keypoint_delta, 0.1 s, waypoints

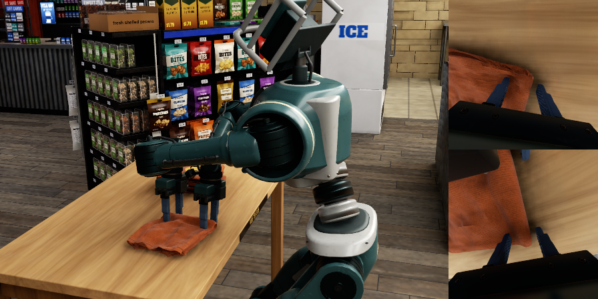R -62 667 1456, -7 99 -14, 47 15 87, 50. L -173 667 1513, -1 99 -14, 50 13 86, 55. Base. Camera 688, -1 29 96, 100 2 0

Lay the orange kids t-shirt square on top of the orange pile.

R501501499500499504494499496 L500500500496499494501499503 B500500500
